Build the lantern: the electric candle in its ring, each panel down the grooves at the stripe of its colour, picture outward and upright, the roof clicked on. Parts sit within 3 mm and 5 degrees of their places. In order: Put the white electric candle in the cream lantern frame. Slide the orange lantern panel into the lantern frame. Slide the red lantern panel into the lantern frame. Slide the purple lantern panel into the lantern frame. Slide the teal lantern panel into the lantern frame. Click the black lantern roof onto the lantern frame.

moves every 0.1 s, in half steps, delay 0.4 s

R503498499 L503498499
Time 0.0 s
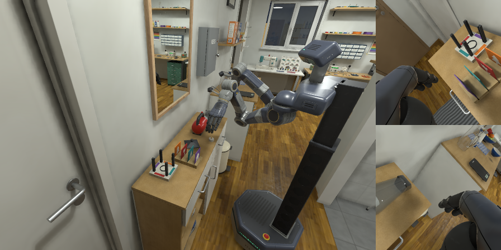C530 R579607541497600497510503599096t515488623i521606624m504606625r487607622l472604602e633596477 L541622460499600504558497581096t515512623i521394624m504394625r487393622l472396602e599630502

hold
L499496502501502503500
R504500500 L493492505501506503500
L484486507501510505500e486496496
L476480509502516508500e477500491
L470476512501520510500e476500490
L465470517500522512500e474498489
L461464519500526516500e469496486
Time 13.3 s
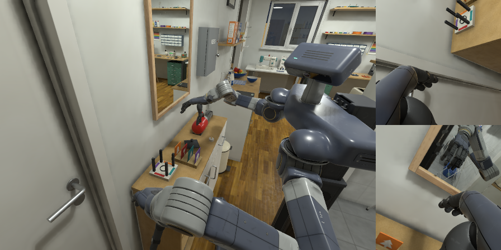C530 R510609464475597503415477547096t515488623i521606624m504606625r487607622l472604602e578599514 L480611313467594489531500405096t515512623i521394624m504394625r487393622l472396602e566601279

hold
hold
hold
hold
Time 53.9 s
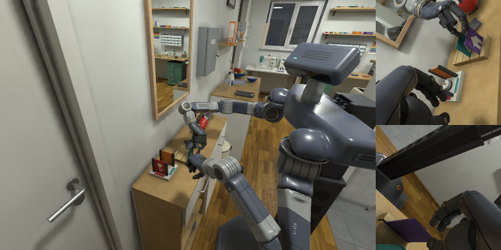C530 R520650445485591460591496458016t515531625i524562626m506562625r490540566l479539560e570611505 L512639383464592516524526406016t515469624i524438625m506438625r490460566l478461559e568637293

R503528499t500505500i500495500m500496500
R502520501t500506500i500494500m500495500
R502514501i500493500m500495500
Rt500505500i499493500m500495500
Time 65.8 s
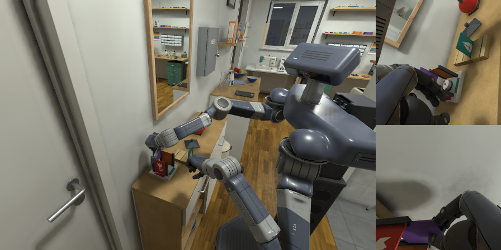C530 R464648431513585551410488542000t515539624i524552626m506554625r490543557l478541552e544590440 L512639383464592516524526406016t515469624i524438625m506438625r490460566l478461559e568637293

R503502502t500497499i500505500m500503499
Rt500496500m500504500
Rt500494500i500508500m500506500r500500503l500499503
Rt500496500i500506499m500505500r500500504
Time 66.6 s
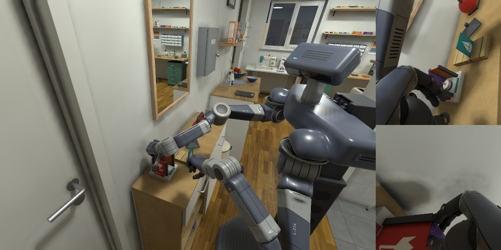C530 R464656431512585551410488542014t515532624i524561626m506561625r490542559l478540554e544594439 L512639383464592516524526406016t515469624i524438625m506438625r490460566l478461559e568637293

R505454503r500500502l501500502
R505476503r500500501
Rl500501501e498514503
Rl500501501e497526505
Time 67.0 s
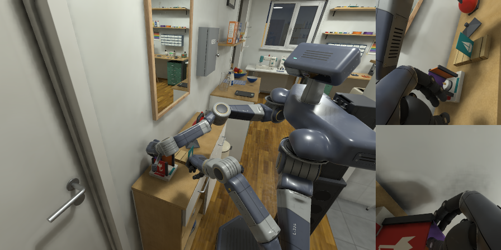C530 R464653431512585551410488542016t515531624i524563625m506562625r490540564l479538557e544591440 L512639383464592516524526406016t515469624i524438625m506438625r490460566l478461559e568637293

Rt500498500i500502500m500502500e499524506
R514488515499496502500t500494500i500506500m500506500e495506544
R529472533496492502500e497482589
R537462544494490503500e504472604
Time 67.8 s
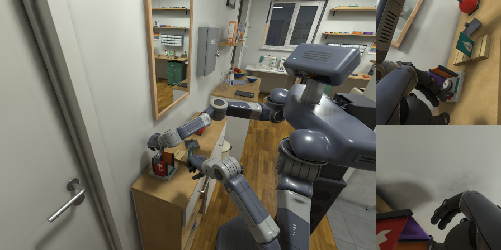C530 R468645436509586550408487538027t515526624i524568625m506568625r490540566l479539559e544589458 L512639383464592516524526406016t515469624i524438625m506438625r490460566l478461559e568637293

R565450575491480504500 L501500570491476495500
R564450577491480504500e584468607 L501500591490468494500
R562450576491480504500e596468598 L499502601490464494500
R563452574493478505500e604484588 L498506603490464494500
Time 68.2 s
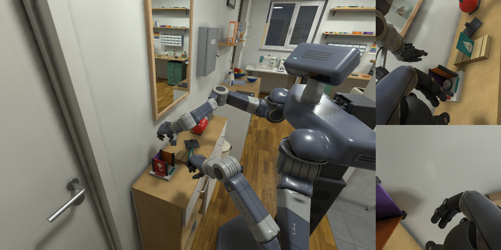C530 R481633452498590544404486524028t515526624i524569625m506568625r490540566l479539559e554580487 L512639387465593513529524407016t515469624i524438625m506438625r490460566l478461559e562636295

R566452573494478506500e610520585 L499508601489464496500
R564450572494478506500e614550578 L502512600489464498500
R563450574494480506500e616556563 L502514600488464500500
R563450574494480506500e620540544 L500516599487464502500
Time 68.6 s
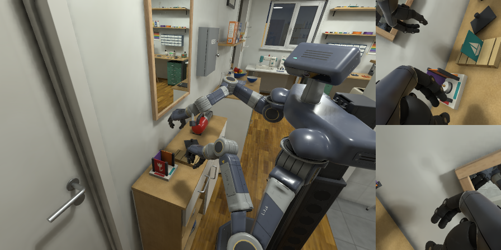C530 R495622468487592537402483509028t515526624i524569625m506568625r490540566l479539559e576575509 L511640408469595497553514416016t515469624i524438625m506438625r490460566l478461559e533629317

R563452571496478507500e624530530 L501516598488466505500
R561452570498478508500e619534518 L503514594488468505500
R560454567498480508500e605538506 L501514582489472503500e510484575
R558462564498482508500e590542497 L499516564491476504500e525482593
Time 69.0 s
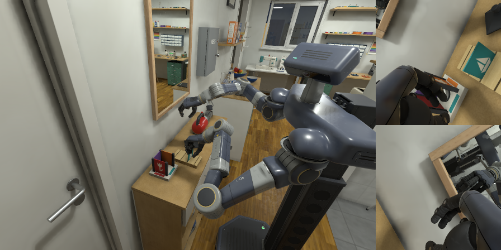C530 R507613482478592531403478495028t515526624i524569625m506568625r490540566l479539559e602585523 L511643427473595482572507431016t515469624i524438625m506438625r490460566l478461559e521622352

R545478549499484506500e569540494 L500516544493484505500
R531500534500488504500 L501516519
R517508519 L500514500500498500500
R507506504500498500500 L500510496
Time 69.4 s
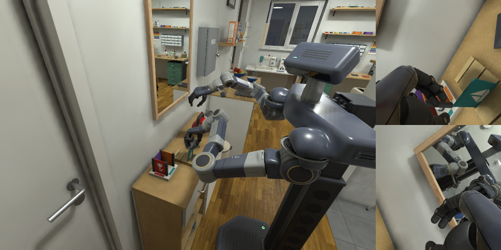C530 R520602498467591525406471481028t515526624i524569625m506568625r490540566l479539559e627593525 L511646446477592468586504450016t515469624i524438625m506438625r490460566l478461559e525617378

hold
hold
hold
hold
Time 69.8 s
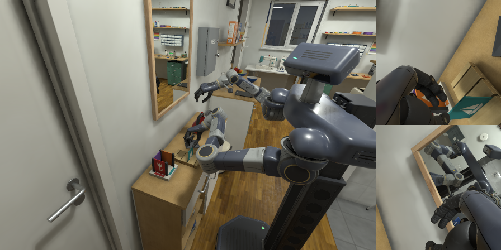C530 R525602505463590522409468474028t515526624i524569625m506568625r490540566l479539559e634599524 L511650450478590463589504455016t515469624i524438625m506438625r490460566l478461559e527617381

hold
R500498493 L501498494
hold
R501500494 L500500496
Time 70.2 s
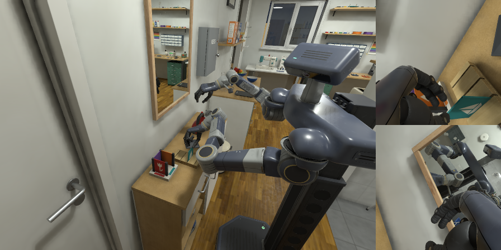C530 R526602505463590522409469474028t515526624i524569625m506568625r490540566l479539559e634599524 L511650450478590464589504455016t515469624i524438625m506438625r490460566l478461559e527617381

hold
hold
L501512498
L501524498
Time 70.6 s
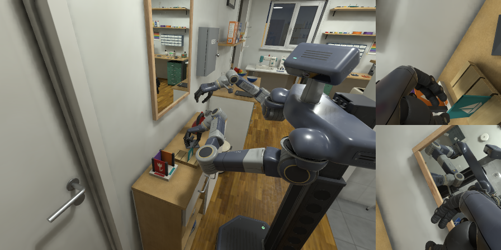C530 R525603504463590522409469474028t515526624i524569625m506568625r490540566l479539559e633599524 L511650450478590464589504455016t515469624i524438625m506438625r490460566l478461559e527617381

L501528498
L501528498502500501500t500496500i500503500m501504500
L501522498t500495500i500504500m501505500
L502512497t500495500i500504500m500505500
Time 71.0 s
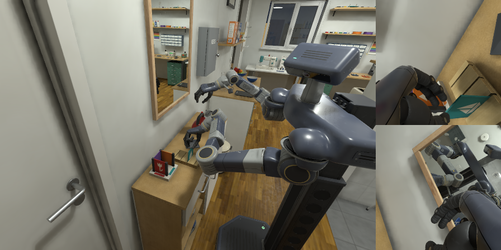C530 R525603504463590522409469474028t515526624i524569625m506568625r490540566l479539559e633599524 L511654450478590464589504455016t515469624i524438625m506438625r490460566l478461559e527619381

L502504497t500495500i500505500m500506500
Lt500495500i500504500m500506500
Lt500495500i500505500m500506500
Lt500500499i500505500m500501499
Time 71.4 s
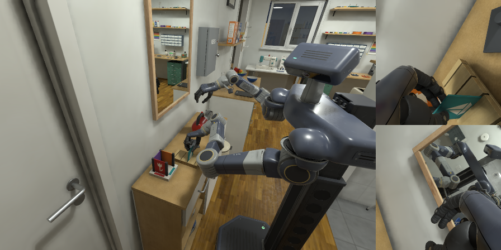C530 R525603504463590522409469474028t515526624i524569625m506568625r490540566l479539559e633599524 L511658450477591464589504455007t515464624i524441625m507442626r490460566l478461559e528621380

L501496498t500497499i499501500m500503499
L499480497t501492498i499501499m499504498r500500499l501500499
L498458496t501487496i499502498m499506497r500500497l501500497
L481436493
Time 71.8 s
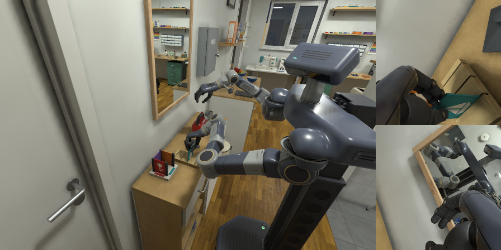C530 R525603504463590522409469474028t515526624i524569625m506568625r490540566l479539559e633599524 L511658450477591464589504455001t515462625i524446626m507447626r490460566l478461559e528622380

L462422494t501490497r500500497l501500497e482452499
L451416492t500492498i499504499m500505498r500500497l501499498e481448496
L447414492r500500497l501499498e485448498
L445414487500498500500r500500497l500500498e486448496
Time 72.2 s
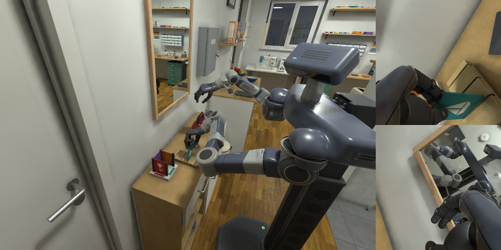C530 R525603504463590522409469474028t515526624i524569625m506568625r490540566l479539559e633599524 L509650450477591464589504454000t515460624i524445625m506447626r490460564l479461557e527618380

L445418479r500500497l500500498e485450489
L445440456501498503500r500499498
L447466432501496503500l500499499
L459498419r500499499
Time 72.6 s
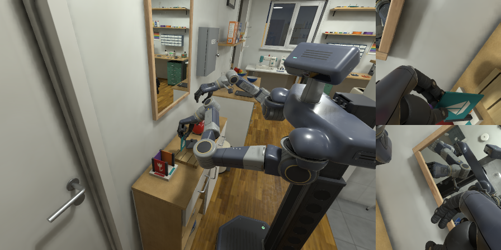C530 R525603504463590522409469474028t515526624i524569625m506568625r490540566l479539559e633599524 L495629448478591464589504455000t515460625i524446625m507447626r490460560l479460554e523606379

L474522418502498501500
L485528431501496503500r500499499
L491524448
R503498499 L496518472e498510471
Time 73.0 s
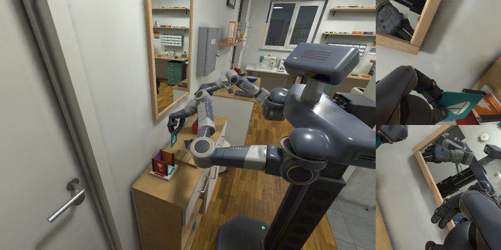C530 R525603504463590522409469474028t515526624i524569625m506568625r490540566l479539559e633599524 L485623435478591464590505457000t515460625i524446625m507447626r490460558l479459552e518604368

L500514488
L500508496
L502504497
hold
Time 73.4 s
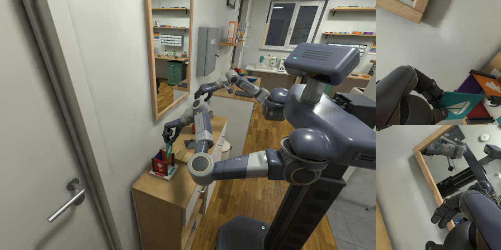C530 R525603504463590522409469474028t515526624i524569625m506568625r490540566l479539559e633599524 L482629424477590464591506458000t515460625i524446625m507447626r490459558l479459552e517609357

L502500497
hold
hold
L501500498501502498500
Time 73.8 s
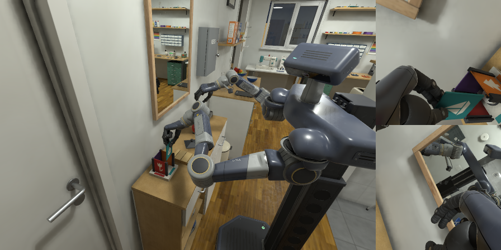C530 R525602504463590522409469474028t515526624i524569625m506568625r490540566l479539559e633599524 L482631424477590464591506459000t515460625i524446625m507447626r490459558l479459552e517610357

L501500498499506497500
L502500497499506497500
L502500497499506497500
L502502497499506497500
L501504498499504497500
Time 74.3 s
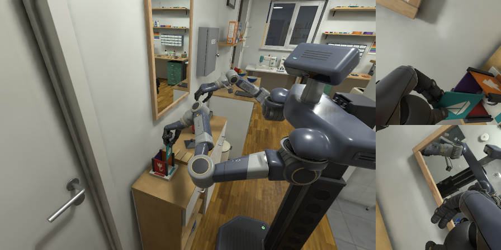C530 R525603504463590522409469474028t515526624i524569625m506568625r490540566l479539559e633599524 L482631424478590464590505457000t515460625i524446625m507447626r490459558l479459552e518610356

L501506498
L502508497
L502510497
L501510498
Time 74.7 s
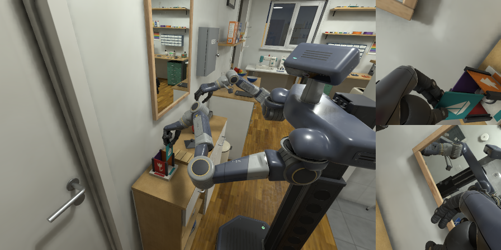C530 R525602504463590522409469474028t515526624i524569625m506568625r490540566l479539559e633599524 L482632424478591464588502453000t515460625i524446625m507447626r490459558l479459552e518610355

L501506498
L502502497
L502500497
hold
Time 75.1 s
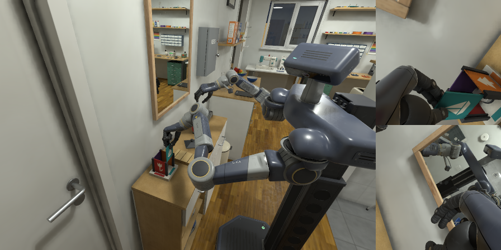C530 R525603504463590522409469474028t515526624i524569625m506568625r490540566l479539559e633599524 L482634424478591464588502453000t515460625i524446625m507447626r490459558l479459552e518612355

hold
L503522499
L503546499
L502556497
L500556496e509526489
